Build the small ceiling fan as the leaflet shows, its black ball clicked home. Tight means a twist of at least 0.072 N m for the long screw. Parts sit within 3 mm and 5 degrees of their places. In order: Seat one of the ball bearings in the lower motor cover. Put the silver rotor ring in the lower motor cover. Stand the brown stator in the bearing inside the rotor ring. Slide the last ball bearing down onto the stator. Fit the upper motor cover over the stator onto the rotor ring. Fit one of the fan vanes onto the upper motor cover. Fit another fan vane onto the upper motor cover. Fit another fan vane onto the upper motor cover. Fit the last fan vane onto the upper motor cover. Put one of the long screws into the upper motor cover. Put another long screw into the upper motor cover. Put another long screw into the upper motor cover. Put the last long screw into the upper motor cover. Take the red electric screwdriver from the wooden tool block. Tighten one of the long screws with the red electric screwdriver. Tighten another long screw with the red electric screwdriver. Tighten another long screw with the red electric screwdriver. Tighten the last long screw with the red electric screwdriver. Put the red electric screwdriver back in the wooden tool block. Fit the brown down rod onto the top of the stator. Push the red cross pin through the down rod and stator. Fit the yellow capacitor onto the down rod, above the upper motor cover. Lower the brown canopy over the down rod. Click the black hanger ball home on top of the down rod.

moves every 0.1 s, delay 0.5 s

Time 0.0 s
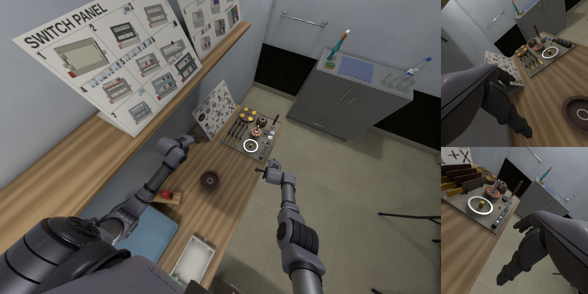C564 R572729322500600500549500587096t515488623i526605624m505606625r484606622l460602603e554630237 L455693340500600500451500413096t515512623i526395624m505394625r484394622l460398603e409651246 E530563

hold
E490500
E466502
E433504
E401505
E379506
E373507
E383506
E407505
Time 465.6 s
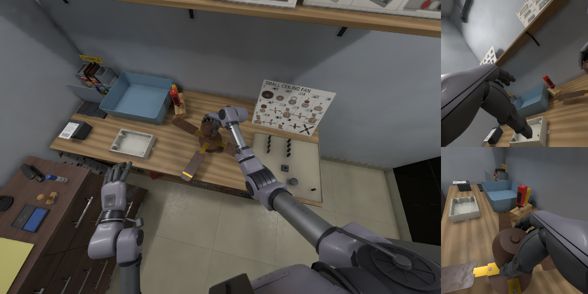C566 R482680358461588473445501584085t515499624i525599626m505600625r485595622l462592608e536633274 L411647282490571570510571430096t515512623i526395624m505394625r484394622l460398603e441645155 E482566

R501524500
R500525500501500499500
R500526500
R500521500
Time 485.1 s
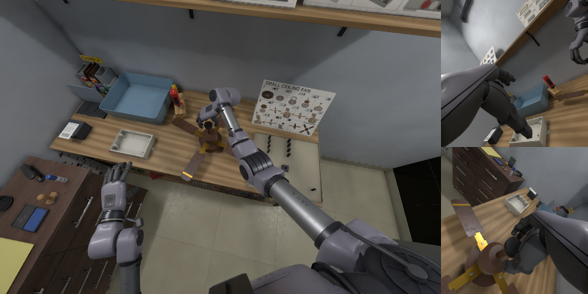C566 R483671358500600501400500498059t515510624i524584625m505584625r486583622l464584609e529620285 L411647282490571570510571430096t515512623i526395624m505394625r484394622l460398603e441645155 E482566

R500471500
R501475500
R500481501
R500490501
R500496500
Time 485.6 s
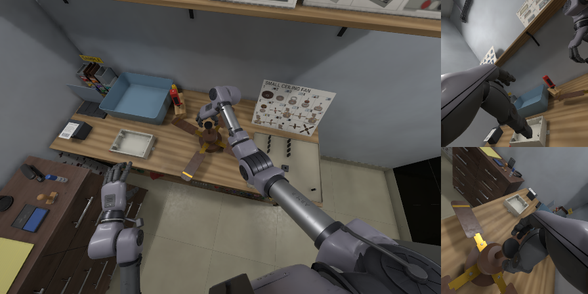C566 R483667358500600501400500498058t515510625i524583625m505584625r486583622l464584609e529620285 L411647282490571570510571430096t515512623i526395624m505394625r484394622l460398603e441645155 E482566

hold
hold
Ri500501500
Rt516507501i501510499m500504501r500501500
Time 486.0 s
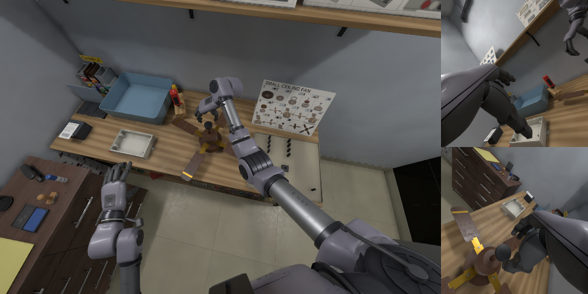C566 R483656358499600501400499498058t515510625i524583625m505584625r486583622l464584609e528619285 L411647282490571570510571430096t515512623i526395624m505394625r484394622l460398603e441645155 E482566

Rt543530493i503529494m500519501r499511500l499503499
Rt554554477i505543485m500544495r497532496l497512496
Rt537570460i505547475m500557482r495550484l494528486
Rt499568456i504531478m500543481r496544480l493530483
Rt486543471i502515487r498524486l494525481
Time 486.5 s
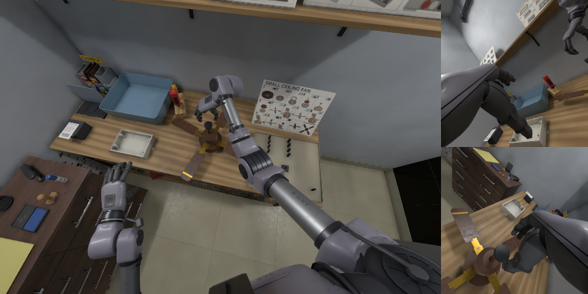C566 R483655358499600501400499498058t515510625i524583625m505584625r486583622l464584609e528619285 L411647282490571570510571430096t515512623i526395624m505394625r484394622l460398603e441645155 E482566

Ri500503497m500509491r499510491l498508493
Rt494502500i499489511m500498502r500503497l499502497
Rt496487509i495460527m500464517r502480512l502493505
Rt490473512i492428527m500413507r507428514l508461513
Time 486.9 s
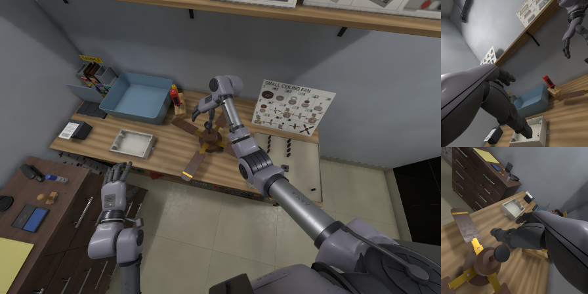C566 R483655358499600501400499498053t573559605i528627612m505626622r483615618l461597605e528619285 L411647282490571570510571430096t515512623i526395624m505394625r484394622l460398603e441645155 E482566

Rt478460509i492420513m500405471r508404479l515429493
Rt467455499m500436453r506425454l514431466
Rt475468494i498473495r502469453l507462455
Rt486483494i499493498m500496487
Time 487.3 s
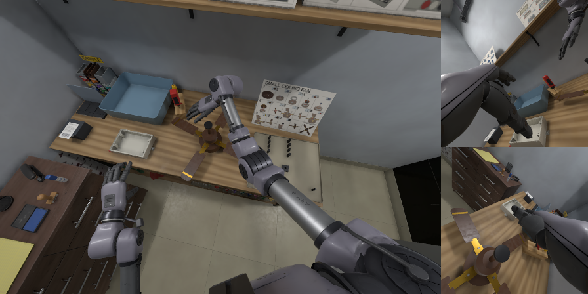C566 R483655358499600501400499498028t559601576i530639602m505649606r480641602l457616592e528619285 L411647282490571570510571430096t515512623i526395624m505394625r484394622l460398603e441645155 E482566

Rt493496494i500497499m500499494r500500492
Rt496497498l500500497
R500498498503503500500m500500497
R501496497506507499500t499498500r500500499l500500499
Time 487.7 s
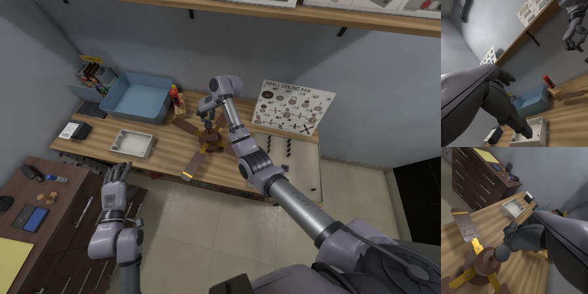C566 R483655358499600501400499498000t538563587i521556627m505547591r489544590l472547589e528619285 L411647282490571570510571430096t515512623i526395624m505394625r484394622l460398603e441645155 E482566

R504497496507511500500
R508499496507514502500
R513504498505515506500
R515509500502514510500
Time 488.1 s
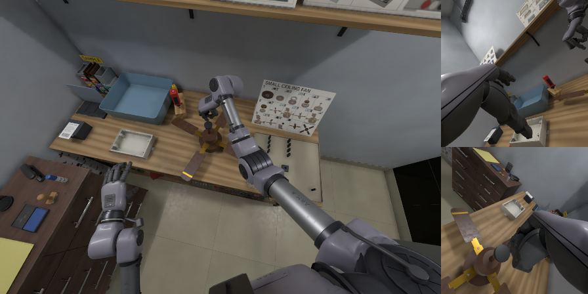C566 R483655358499600501400499498000t522546580i520548624m505544575r489540567l473538561e528619285 L411647282490571570510571430096t515512623i526395624m505394625r484394622l460398603e441645155 E482566

R518513503500512512500
R518515503498510513500
R514514503498507512500
R510510502498505509500
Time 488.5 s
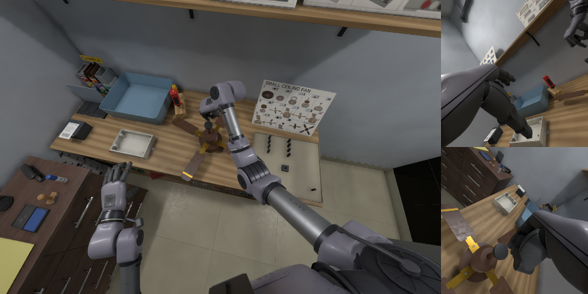C566 R485654357499599511401498513000t521544580i520547624m505544574r489540566l473538560e528627277 L411647282490571570510571430096t515512623i526395624m505394625r484394622l460398603e441645155 E482566

R505504501
hold
R500500501500500501500
hold
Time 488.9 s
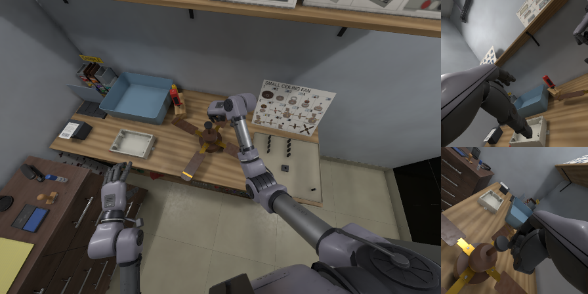C566 R492659358485598512407482531000t521544580i520547624m505544574r489540566l473538560e537636271 L411647282490571570510571430096t515512623i526395624m505394625r484394622l460398603e441645155 E482566

hold
B501501500
B505504500
R500500500 B514510500
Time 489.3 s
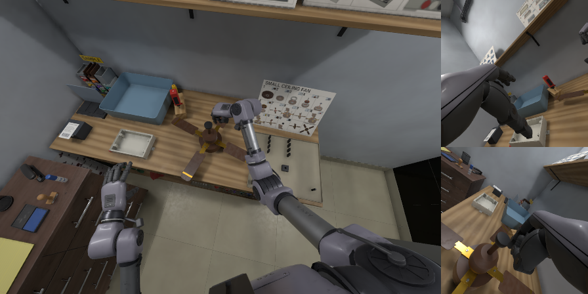C566 R494662358478597511410475536000t521544580i520547624m505544574r489540566l473538560e543638270 L411647282490571570510571430096t515512623i526395624m505394625r484394622l460398603e441645155 E482566

B524517500
B533523501
B540528501
B547533500
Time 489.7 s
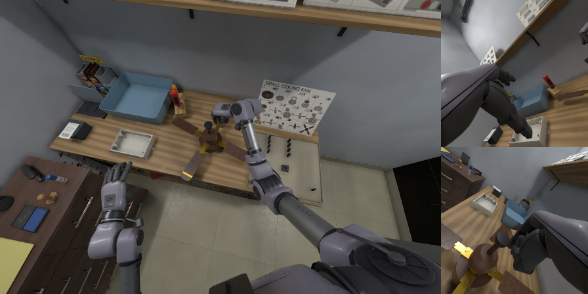C566 R494662359477597511410475536000t521544580i520547624m505544574r489540566l473538560e543638270 L411647282490571570510571430096t515512623i526395624m505394625r484394622l460398603e441645155 E482566

B551535500
B553537500
B553537500
B553537500
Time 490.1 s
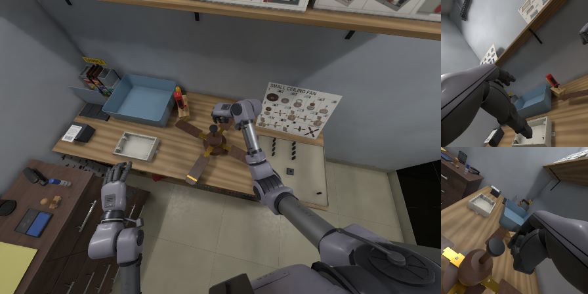C566 R492659356477597511410474536000t521544580i520547624m505544574r489540566l473538560e541636268 L409645279490571570510571430096t515512623i526395624m505394625r484394622l460398603e439643153 E482566

B549534501
B544530501
B537526500
B528520500
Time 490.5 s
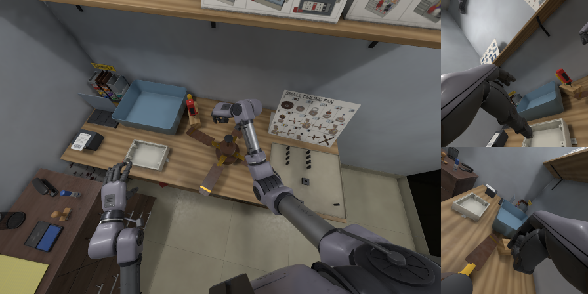C566 R491660360477597511410474536000t521544580i520547624m505544574r489540566l473538560e540637272 L408646283490571570510571430096t515512623i526395624m505394625r484394622l460398603e438644157 E482566

B519513500
B509506500
hold
hold
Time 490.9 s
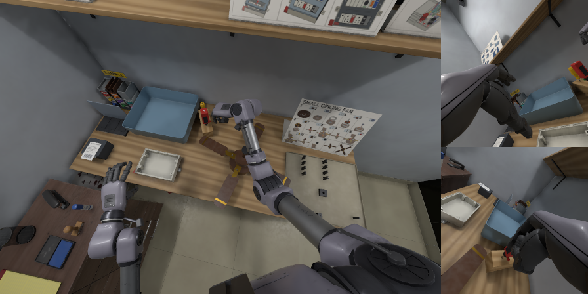C567 R487660358477597511410474536000t521544580i520547624m505544574r489540566l473538560e536637269 L404646281490571570510571430096t515512623i526395624m505394625r484394622l460398603e434644154 E482566

hold
hold
hold
hold
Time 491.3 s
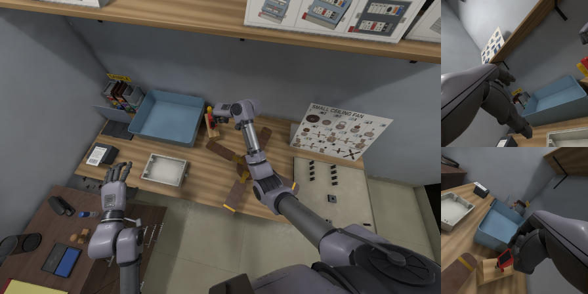C567 R495663357477597511410474536000t521544580i520547624m505544574r489540566l473538560e544640268 L411649280490571570510571430096t515512623i526395624m505394625r484394622l460398603e442647153 E482566

R498509495
R496519489
R494530484
R494536483
